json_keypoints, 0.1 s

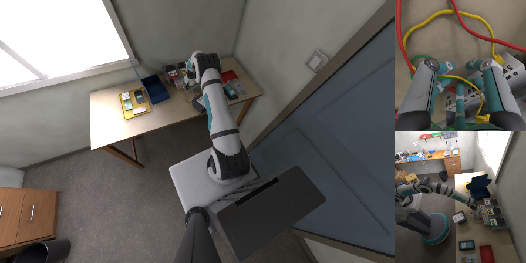R 782 -165 889, 25 -6 -97, 94 -21 26, 51, tips 0 -29 146, 29 -9 146, 22 35 149, -18 24 146, -28 -9 146. Base. Camera 1 157 1696, 41 -21 -89, -44 -90 0
{"arm": {"points": [751.1, -158.4, 1004.5, 747.9, -157.9, 879.4, 815.2, -172.9, 897.9], "thumb": [0.0, -29.5, 146.2], "index": [28.7, -9.2, 146.3], "middle": [22.4, 34.8, 148.8], "ring": [-18.2, 24.2, 146.4], "little": [-28.1, -9.0, 146.1]}, "base": [0.0, 0.0, 0.000]}

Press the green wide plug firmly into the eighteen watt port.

{"arm": {"points": [749.8, -152.5, 1010.3, 748.5, -152.3, 885.8, 811.6, -166.5, 903.0], "thumb": [0.0, -29.3, 146.8], "index": [28.0, -9.1, 146.3], "middle": [18.4, 26.8, 146.8], "ring": [-17.6, 24.7, 146.5], "little": [-28.0, -9.1, 146.0]}, "base": [-0.3, 0.0, 0.000]}
